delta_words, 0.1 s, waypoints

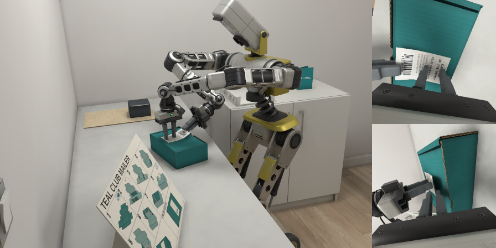R -32 631 1541, -73 42 -54, 36 91 22, 10. L -101 642 1499, 1 100 1, -86 1 -51, 28. Base. Camera 1534, -2 37 93, 100 5 0

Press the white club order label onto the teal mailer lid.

R up 10 away 30 tipaway 4 cw 1 tipright 4 open 1 L down 6 near 2 tipaway 0 open 1 B500500500
